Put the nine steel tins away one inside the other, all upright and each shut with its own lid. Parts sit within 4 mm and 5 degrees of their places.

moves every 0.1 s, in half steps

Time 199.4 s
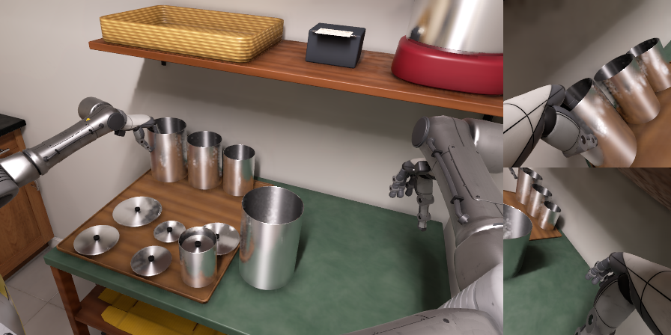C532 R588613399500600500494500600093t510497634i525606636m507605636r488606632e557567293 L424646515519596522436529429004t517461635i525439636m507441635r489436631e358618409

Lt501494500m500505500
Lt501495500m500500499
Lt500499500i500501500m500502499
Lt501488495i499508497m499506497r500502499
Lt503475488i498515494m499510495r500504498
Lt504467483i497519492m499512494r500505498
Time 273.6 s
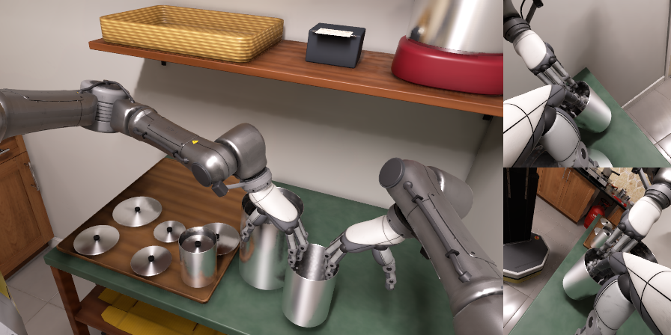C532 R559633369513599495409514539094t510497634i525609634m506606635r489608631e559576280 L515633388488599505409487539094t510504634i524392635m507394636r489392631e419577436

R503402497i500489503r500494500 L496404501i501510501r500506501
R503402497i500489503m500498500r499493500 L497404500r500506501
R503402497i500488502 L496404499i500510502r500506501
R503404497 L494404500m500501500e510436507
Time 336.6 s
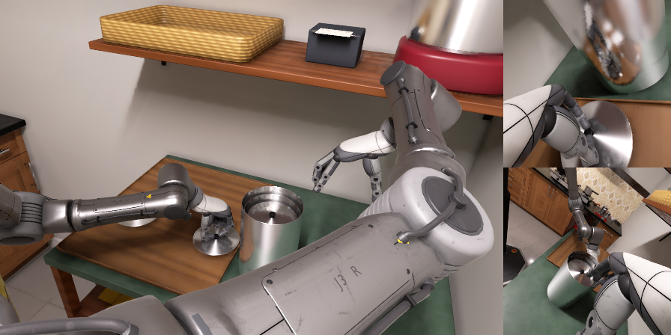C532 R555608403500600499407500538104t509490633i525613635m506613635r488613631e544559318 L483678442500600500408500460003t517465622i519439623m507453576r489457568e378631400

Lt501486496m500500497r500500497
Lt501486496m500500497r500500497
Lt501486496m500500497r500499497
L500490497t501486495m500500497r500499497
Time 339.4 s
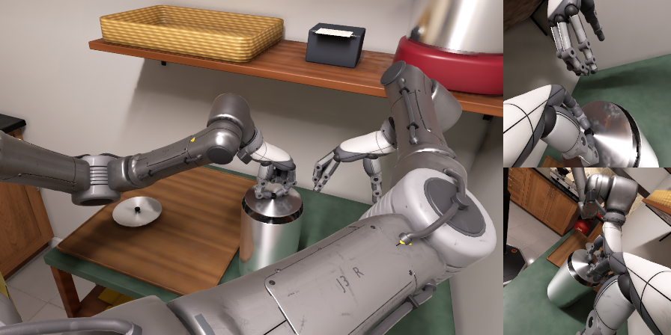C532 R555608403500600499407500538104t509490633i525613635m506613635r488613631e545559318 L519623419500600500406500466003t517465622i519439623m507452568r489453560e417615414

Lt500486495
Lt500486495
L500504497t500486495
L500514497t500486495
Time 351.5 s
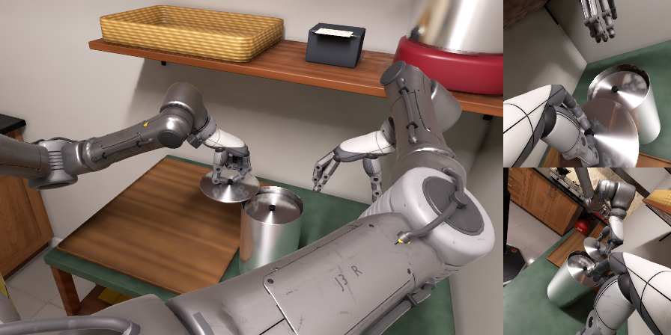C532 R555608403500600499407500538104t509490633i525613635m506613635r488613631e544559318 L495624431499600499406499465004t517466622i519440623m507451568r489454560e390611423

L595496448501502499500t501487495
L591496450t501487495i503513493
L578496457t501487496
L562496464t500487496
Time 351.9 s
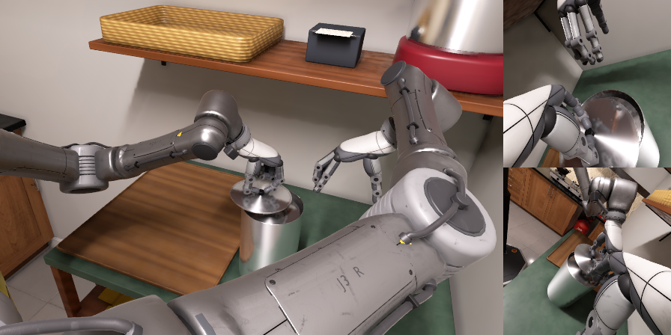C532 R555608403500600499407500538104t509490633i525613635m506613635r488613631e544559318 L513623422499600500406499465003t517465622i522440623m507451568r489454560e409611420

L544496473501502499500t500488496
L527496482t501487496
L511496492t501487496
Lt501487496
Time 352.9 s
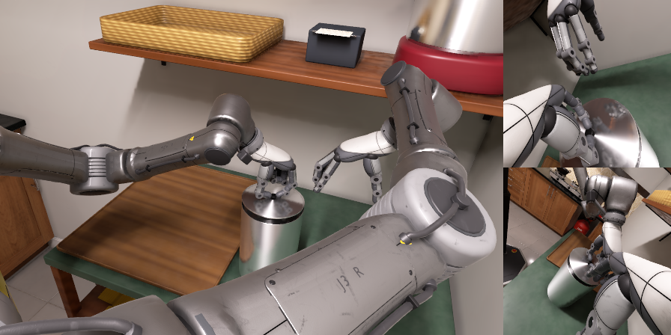C532 R555608403500600499407500538104t509490633i525613635m506613635r488613631e544559318 L519623419500600500406500466003t517465622i522440623m507451568r489454560e415611418

hold
L497506497503500497500
L499512496506500497500
L499516496506500497500
L500512497
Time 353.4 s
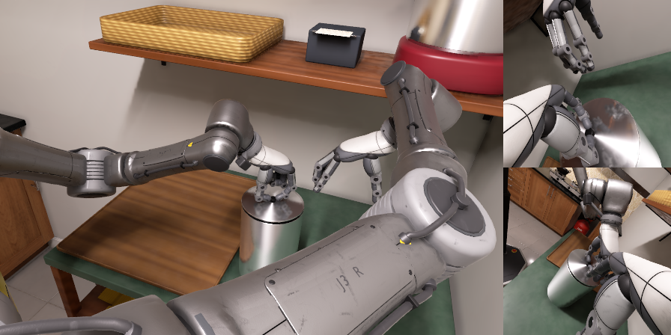C532 R555608403500600499407500538104t509490633i525613635m506613635r488613631e544559318 L519626419502600503406502466003t517465622i522440623m507451568r489454560e414613417

hold
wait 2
Lt501493498i499507496
Lt500499500i500501500
Lt500501500i501500500
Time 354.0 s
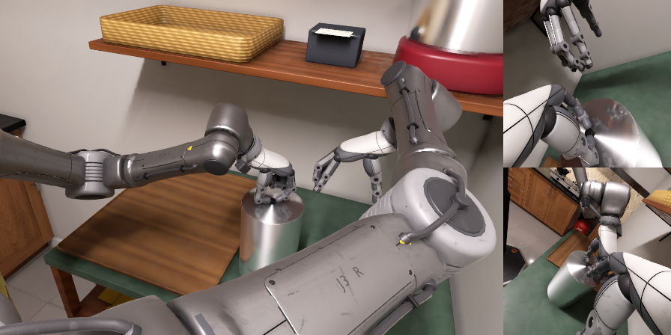C532 R555608403500600499407500538104t509490633i525613635m506613635r488613631e544559318 L519627419502600503406503466005t517466622i522439624m507451568r489454560e414613417

L499500499i501499500
Lt500501499
Lt500501500i500499500
Lt500501500i500499500
Lt500501500i500498500
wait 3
R499494487503506500500 L499484496t499505501i499494500m500501502r500501502
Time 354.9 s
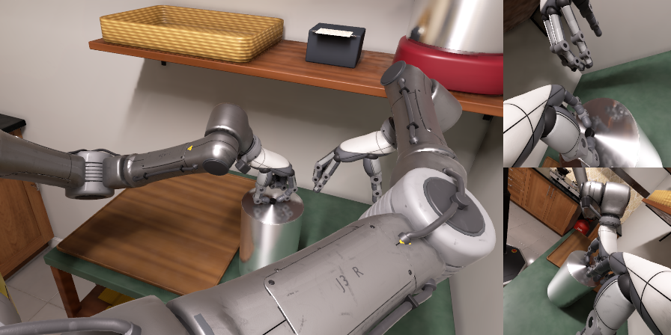C532 R555608403500600499407500538104t509490633i525613635m506613635r488613631e544559318 L519627419502600503406503466008t517468622i522437623m507451568r489454560e413613417

R502488476500510500500 L499468496t498510501i497486500m500501506r500501505
R506480460500518500500 L496450496t498511500i496486500m500502508r500501506
R506474452500524500500 L489444494t498510501i496488500m499501508r500501506
R506474446501526501500 L468452490t498510505i497491502m499500506r500501505
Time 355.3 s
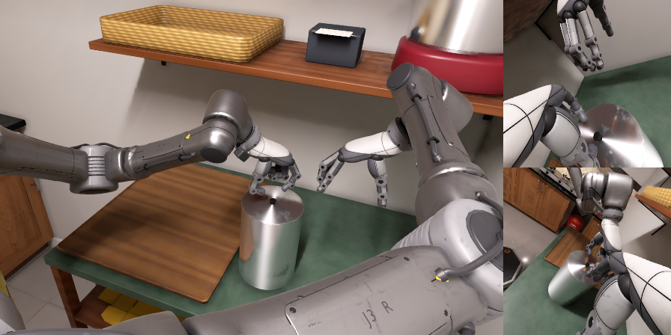C532 R556604397501600500413501549104t509490633i525613635m506613635r488613631e552562306 L518619419502600503406503466026t515480623i518421623m507454576r489455567e415610419

R506474446501526501500 L445464487t497514509i498491506r500501504
R505476453501524501500 L425470484t498507506i499493506m500499502r500501503
R503480463500520500500 L414472481t500501501i500497503m500500501
R500486475499514501500 L412474482t501496498
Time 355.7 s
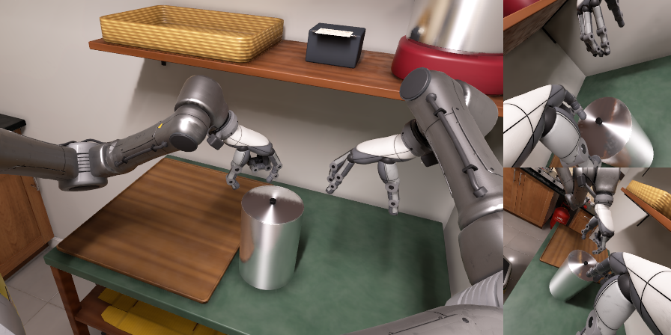C532 R558600388501600500422500563104t509490633i525613635m506613635r488613631e558564291 L504612416503600504406504466041t512490630i516411630m506453580r489457571e406610421

R499490484500508503500 L421476485t500498498
R500496492 L435482485t500499499
L448484487t500500499
R500498497500500500500 L463488491
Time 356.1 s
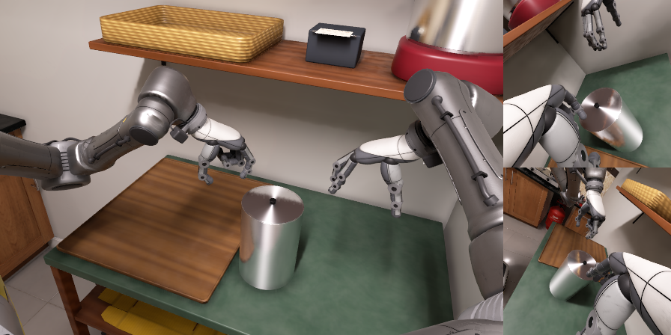C532 R558599386500600500425500566104t509490633i525613635m506613635r488613631e559564288 L490608413503600504406504466038t513487628i516412629m506453580r489457571e397611422

L475492494
L487496496
L494496497
hold
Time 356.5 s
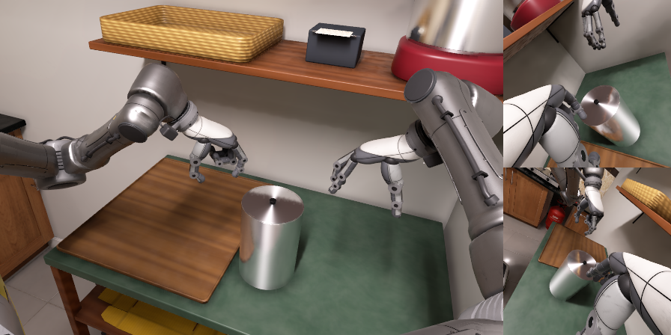C532 R558599386500600500425500566104t509490633i525613635m506613635r488613631e559564288 L487607413502600503406503466038t513487628i516412629m506453580r489457571e395610423

hold
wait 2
R497498500
hold
hold
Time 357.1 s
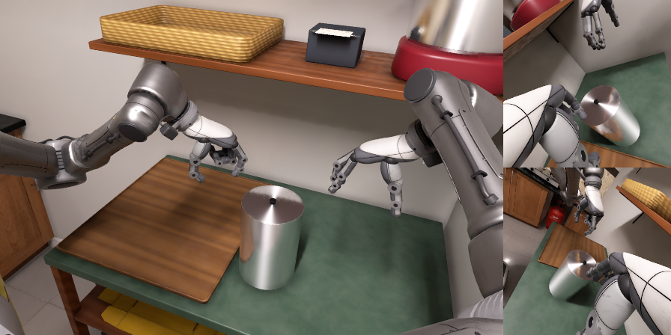C532 R558599386500600500425500566104t509490633i525613635m506613635r488613631e559564288 L487607413502600503406503466038t513487628i516412629m506453580r489457571e395610423

hold
hold
hold
hold
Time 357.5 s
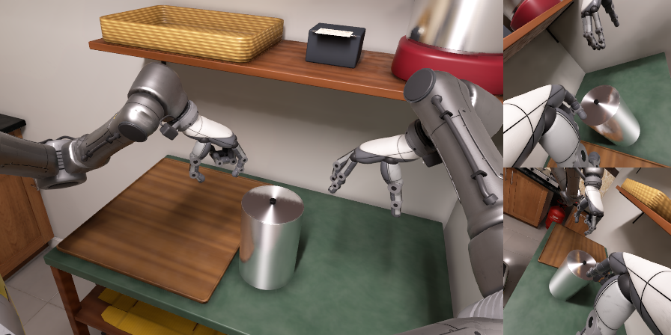C532 R558599386500600500425500566104t509490633i525613635m506613635r488613631e559564288 L487607413502600503406503466038t513487628i516412629m506453580r489457571e395610423

hold
hold
hold
hold
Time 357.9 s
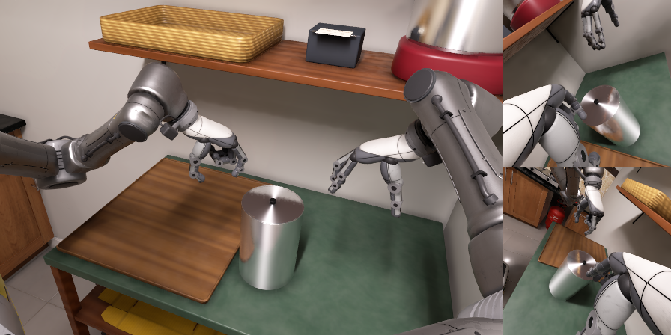C532 R558599386500600500425500566104t509490633i525613635m506613635r488613631e559564288 L487607413502600503406503466038t513487628i516412629m506453580r489457571e395610423

done
